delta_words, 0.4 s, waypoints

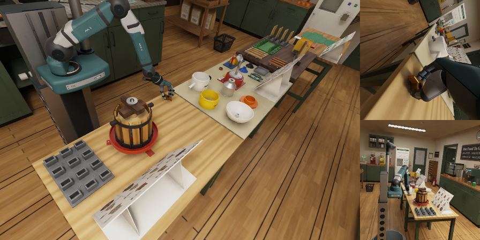R 20 787 983, 25 93 -27, 74 0 67, 25, tips 15 25 124, 21 64 125, 4 66 125. Base. Camera 1585, 10 71 70, 99 -13 0

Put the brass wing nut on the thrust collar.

R up 71 near 1 tipaway 0 close 15t501509498i500493498m500497499 B500500500
